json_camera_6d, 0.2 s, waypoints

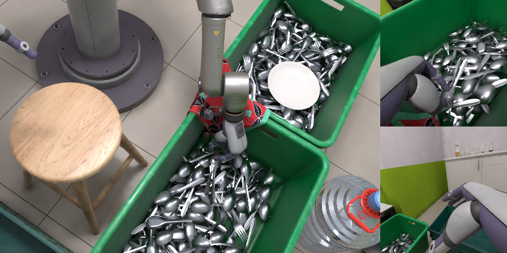R -333 -99 656, 52 69 50, -33 71 -63, 106, tips 16 -12 136, 28 115 137, 5 116 138, -18 116 134. L 81 82 1104, -46 40 80, -58 -81 7, 0, tips 17 -33 138, 24 -65 139, 6 -34 89, -11 -29 79. Camera 1363, 13 -40 -91
{"right": {"position": [-0.333, -0.099, 0.656], "rotation": [0.788, -0.156, -0.595, -0.333, 0.706, -0.625], "gripper": 0.106, "thumb": [0.016, -0.012, 0.136], "index": [0.028, 0.115, 0.137], "middle": [0.005, 0.116, 0.138], "ring": [-0.018, 0.116, 0.134]}, "left": {"position": [0.081, 0.082, 1.104], "rotation": [-0.673, 0.430, -0.602, -0.582, -0.810, 0.071], "gripper": 0.000, "thumb": [0.017, -0.033, 0.138], "index": [0.024, -0.065, 0.139], "middle": [0.006, -0.034, 0.089], "ring": [-0.011, -0.029, 0.079]}}

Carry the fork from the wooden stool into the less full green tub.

{"right": {"position": [-0.333, -0.099, 0.656], "rotation": [0.788, -0.156, -0.596, -0.333, 0.706, -0.625], "gripper": 0.106, "thumb": [0.016, -0.012, 0.136], "index": [0.028, 0.115, 0.137], "middle": [0.005, 0.116, 0.138], "ring": [-0.018, 0.116, 0.134]}, "left": {"position": [0.084, 0.080, 1.080], "rotation": [-0.672, 0.389, -0.630, -0.555, -0.828, 0.081], "gripper": 0.020, "thumb": [0.017, -0.019, 0.137], "index": [0.026, -0.080, 0.138], "middle": [0.005, -0.036, 0.097], "ring": [-0.011, -0.030, 0.087]}}
